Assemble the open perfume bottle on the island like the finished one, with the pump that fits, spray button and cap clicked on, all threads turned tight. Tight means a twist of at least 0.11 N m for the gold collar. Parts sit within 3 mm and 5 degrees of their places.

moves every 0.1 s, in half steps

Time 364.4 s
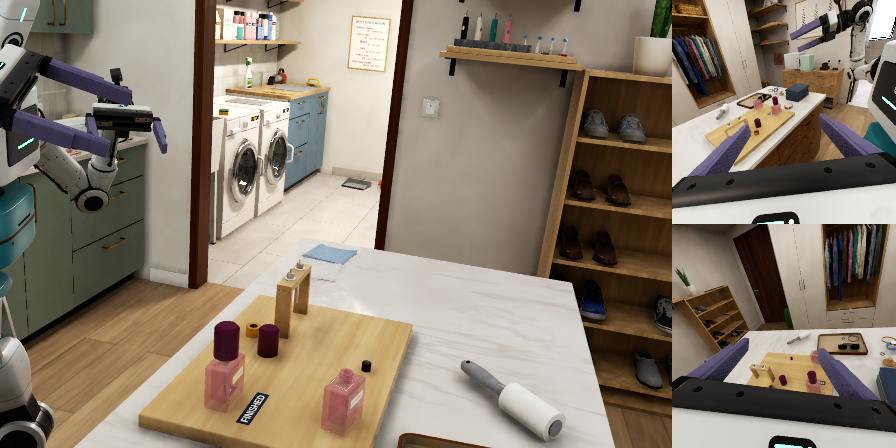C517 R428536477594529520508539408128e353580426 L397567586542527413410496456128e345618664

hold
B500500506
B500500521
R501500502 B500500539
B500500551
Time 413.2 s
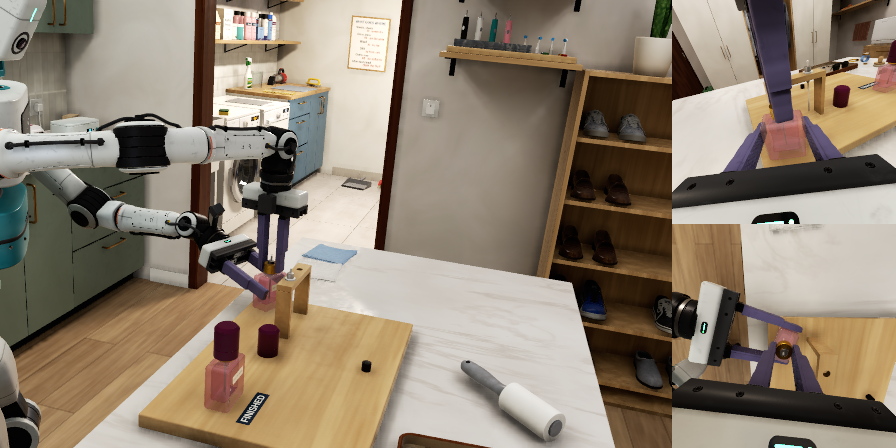C517 R478622564500600500593500462028e426551509 L482632561579529446444500417066e359616626

hold
hold
R500502500500496500512
R500502500500492500500
R500502500500482500500
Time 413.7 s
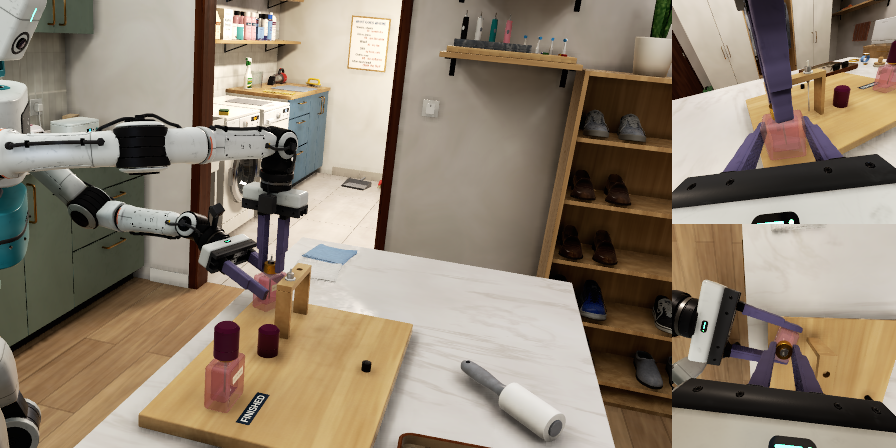C517 R478622564500600500594500466028e426551509 L482632561579529446444500417066e359616626

R500502500500468500500
R500502502500434500500
R502498500500402500500e498498498
R502498500500388500500
R500498500500384500500
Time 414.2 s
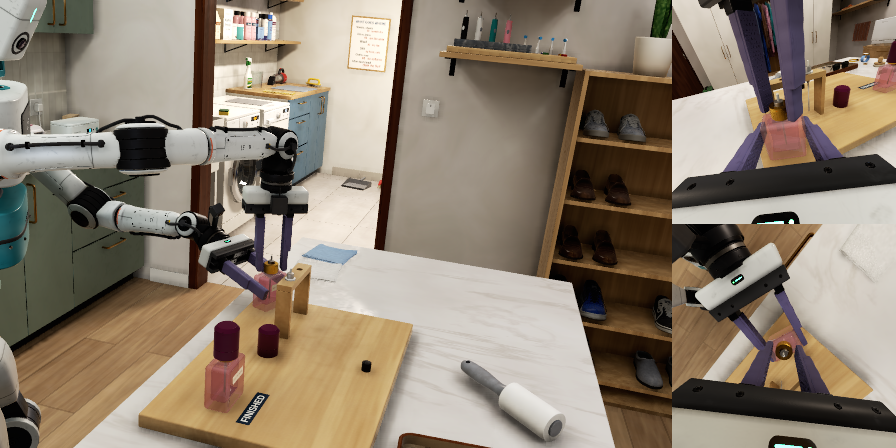C517 R478622564500600500595500531040e426552509 L482632561579529446444500417066e359616626

R500502500500384500500
R500500498500386500500e500500498
R500500500500386500500
R500498500500384500500
R500500500500384500500e500502500
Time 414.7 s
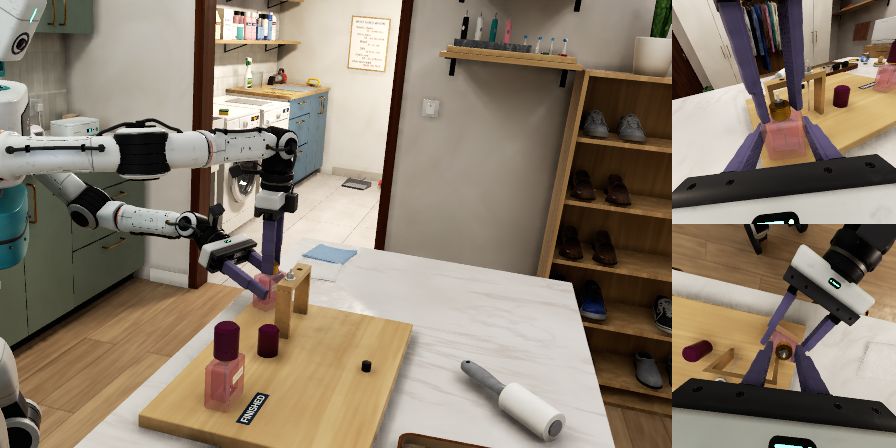C517 R478622564500600500506500600040e427553509 L482632561579529446444500417066e359616626

R500500500500384500500
R500500500500384500500
R500502500500384500500e500502502
R500500500500386498500
R500498500500386498500
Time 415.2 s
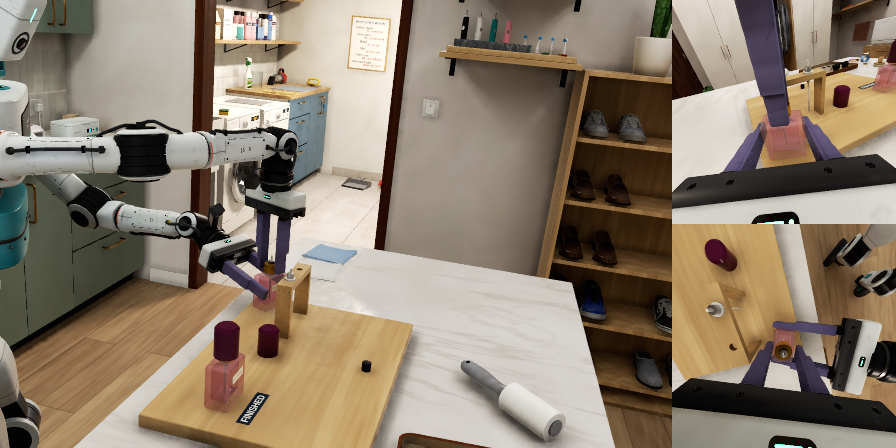C517 R478622564500600500421500561040e427554509 L482632561579529446444500417066e359616626

R500500500500384500500
R500500500500384500500e500502500
R500500500500384500500
R502500500500384500500
R500502500500384500500e500500502
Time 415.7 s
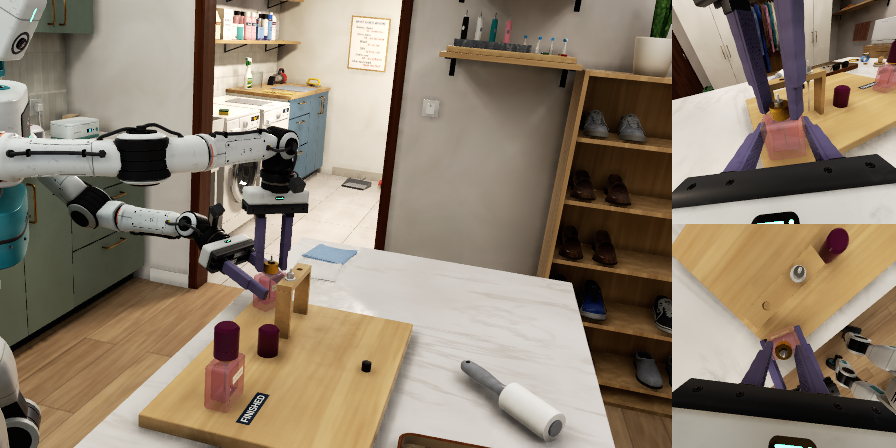C517 R478622564499600500414499449040e427555509 L482632561579529446444500417066e359616626

R500500500500390498500
R500498500500410498500
R500500500500436500500
R500500502500466500500
R500500500500488500500
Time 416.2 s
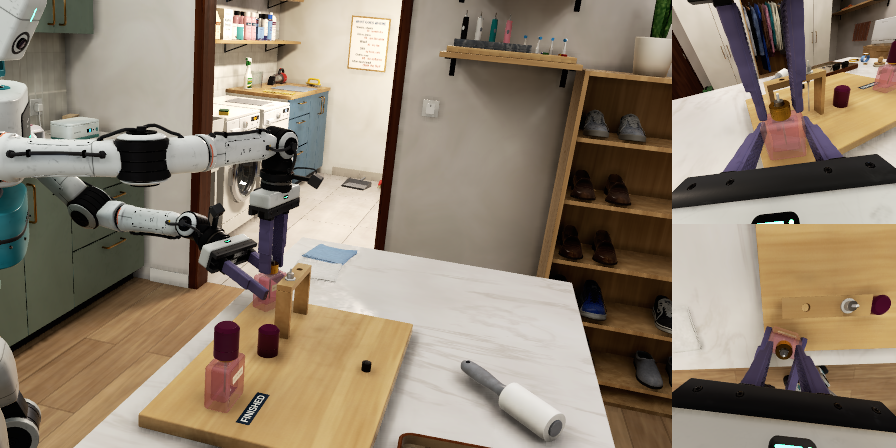C517 R478622564500600500459500409040e427556509 L482632561579529446444500417066e359616626

hold
hold
R500500500500502500481
hold
R500500500500500500500
hold
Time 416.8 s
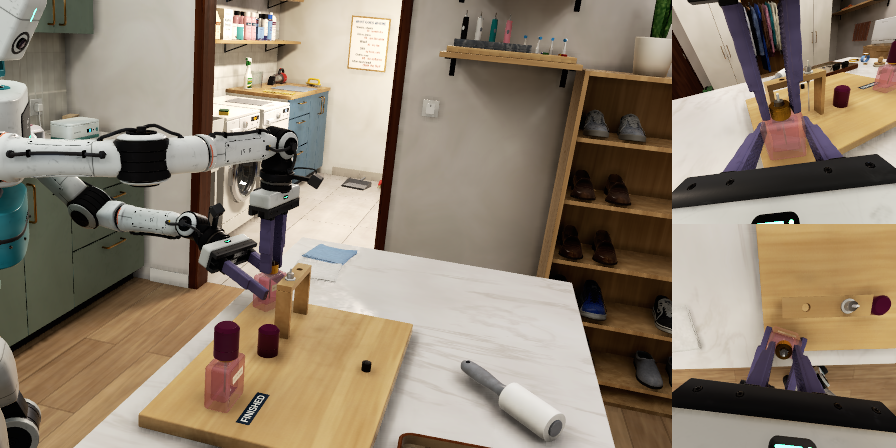C517 R478622564500600500459500409029e427556509 L482632561579529446444500417066e359616626

hold
hold
R500500500500504500500
R500500500500520500490
R500500500500540500500e500494502
R500500500500572500500
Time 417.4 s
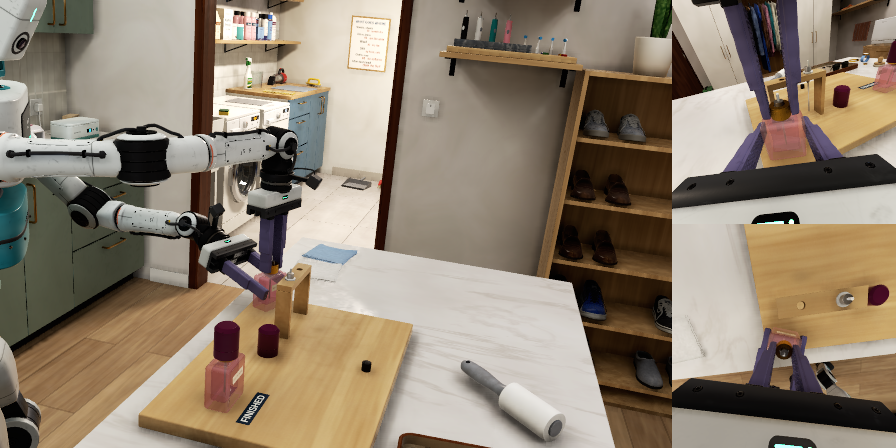C517 R478622564500600500446500416028e427555509 L482632561579529446444500417066e359616626

R500500500500600500500
R500500500500612500500e500498500
R500500498500614500500
R500500498500614500500e500494500
R500500498500614502500
